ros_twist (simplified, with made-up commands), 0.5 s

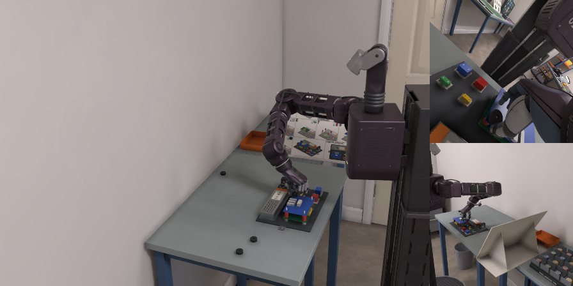R 286 -81 63, 1 0 -100, -96 27 -1, 24, tips 7 12 104, 12 60 105, 5 37 62, -8 34 55, -18 33 50. Base. Camera 288 1503 992, 17 -90 -41, -98 -17 -5

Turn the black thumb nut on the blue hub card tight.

twist: {linear: {x: 0.052, y: -0.021, z: 0.000}, angular: {x: 0.00, y: 0.00, z: 0.00}}
gripper: {position: 0.016}
thumb: {thumb_x: 0.000, thumb_y: -0.001, thumb_z: 0.001}
index: {index_x: 0.000, index_y: 0.000, index_z: 0.000}
middle: {middle_x: 0.000, middle_y: 0.000, middle_z: 0.000}
ring: {ring_x: 0.000, ring_y: 0.000, ring_z: 0.000}
little: {little_x: 0.000, little_y: 0.000, little_z: 0.000}
cmd_vel: {linear: {x: 0.000, y: 0.000}, angular: {z: 0.000}}
